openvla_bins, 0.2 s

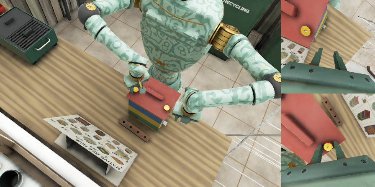R -24 -22 1046, -6 47 88, -87 41 -28, 37. L 187 122 968, -7 46 88, 95 29 -8, 37. Base. Camera 1175, 7 -46 -88

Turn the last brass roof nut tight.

128 128 128 128 127 127 85 128 128 128 128 128 128 87 128 128 128
